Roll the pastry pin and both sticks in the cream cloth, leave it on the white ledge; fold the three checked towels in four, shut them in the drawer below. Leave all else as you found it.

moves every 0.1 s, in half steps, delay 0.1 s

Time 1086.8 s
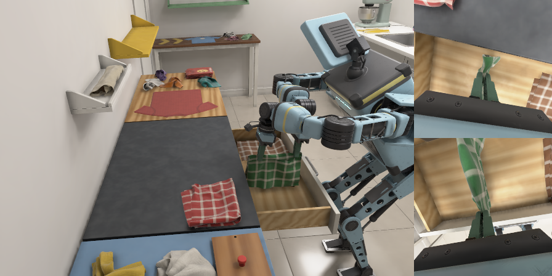C527 R589687564491599489493511599004e586634646 L548687561481597487492511599005e603627504

R498524520492500496500 L499524522492502500500
R495524526492498498500 L499522526492500502500
R495524530492498498500e491514546 L497522530492500502500
R495524536492500496500 L497522536492502502500
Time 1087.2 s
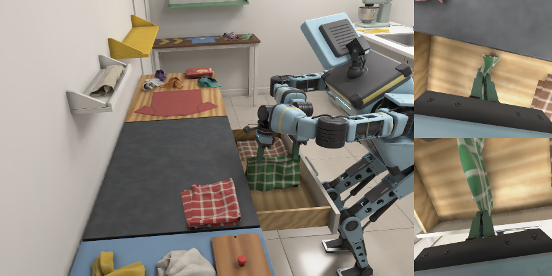C527 R589691568491598483493516598004e584638654 L548691565481597482492516598005e599629511

R495524540492500496500 L497522540492502500500
R493524542492500498500 L497522540494502500500
R493522542492498498500 L497520540494502502500
R495520540492498498500 L497518540492502502500
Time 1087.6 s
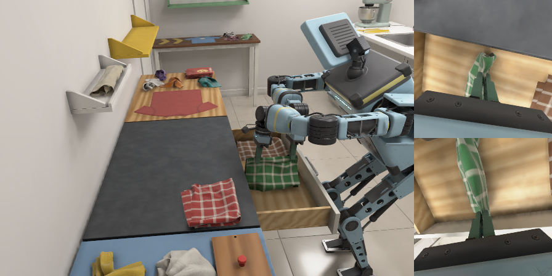C527 R588696576492597478493522597004e583642666 L547696574482596477493522597005e596632521

R495518538492500496500 L497518538492502502500
R495514534492500496500 L497514534492502502500
R495510526492500498500 L497510526492502500500
R498508520492500498500 L500506520494502502500
